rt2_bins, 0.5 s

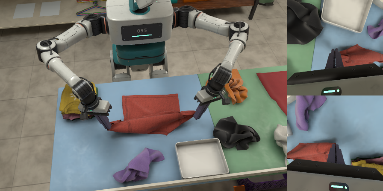R 562 -209 65, 9 26 -96, -37 -89 -27, 3. L 562 207 64, 9 -26 -96, 37 -89 27, 3. Base. Camera 1194 -113 1115, -60 7 -80, 12 99 -1

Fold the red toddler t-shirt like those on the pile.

0 126 128 128 126 125 128 255 126 128 127 129 126 128 252 128 128 128
